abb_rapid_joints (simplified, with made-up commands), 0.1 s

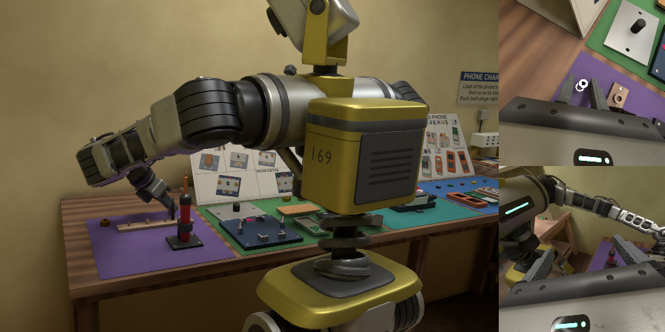R joints 37 35 -16 116 -55 87 -49, 320 -77 326, -35 91 -23, 92 38 8, 110. L joints 62 24 -73 53 -75 56 -66, 586 73 27, 14 -66 -74, -98 -20 0, 28. Torso joints 421. Base. Camera -528 505 452, 82 -52 -24, -52 -85 5
T_ROB_R: MoveAbsJ [36.6,34.6,-16.1,115.5,-55.3,87.3,-48.8], v10, fine, tool0;
T_ROB_R: g_MoveTo 110.0;
T_ROB_L: MoveAbsJ [62.1,23.7,-73.2,52.9,-74.5,55.6,-66.3], v10, fine, tool0;
T_ROB_L: g_MoveTo 27.8;
Set_torso [421.5];
Set_base [0.0,0.0,0.0];

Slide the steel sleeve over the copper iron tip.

T_ROB_L: MoveAbsJ [62.1,23.7,-73.2,52.9,-74.5,55.6,-66.4], v10, fine, tool0;
T_ROB_L: g_MoveTo 0.0;
